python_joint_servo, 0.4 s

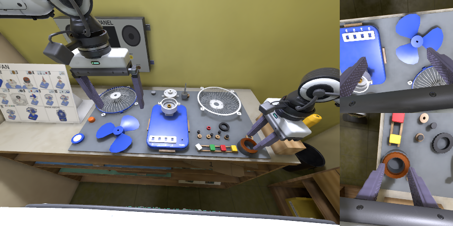R joints 116 71 -121 122 -86 80 -42, 371 -321 81, 0 0 -100, 100 0 0, 49. L joints 126 41 -111 108 -63 87 -116, 412 179 221, 0 0 -100, -5 100 0, 128. Torso joints 354. Camera 148 3 489, 65 3 -76, 4 -100 0
right.servo_j([2.018, 1.239, -2.109, 2.125, -1.507, 1.403, -0.734])
right.gripper.move(0.049)
left.servo_j([2.208, 0.724, -1.932, 1.887, -1.100, 1.513, -2.031])
left.gripper.move(0.128)
torso.move(0.354)

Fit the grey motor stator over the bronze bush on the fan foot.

right.servo_j([1.988, 1.238, -2.121, 2.130, -1.537, 1.373, -0.717])
right.gripper.move(0.090)
